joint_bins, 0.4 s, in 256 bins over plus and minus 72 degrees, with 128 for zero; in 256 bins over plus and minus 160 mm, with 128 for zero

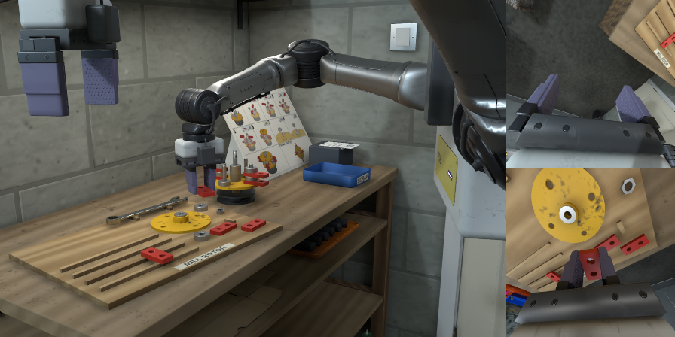R joints 102 36 -111 95 -81 75 -73, 559 -184 108, 0 0 -100, -77 -63 0, 28. L joints -32 137 37 91 129 -85 27, 516 347 351, 0 0 -100, 0 -100 0, 94. Torso joints 424. Base. Camera 214 846 404, 21 -95 -23, -98 -21 -1

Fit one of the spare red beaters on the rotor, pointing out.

133 148 127 132 128 133 140 2 128 128 128 128 128 128 128 255 128 128 128 128
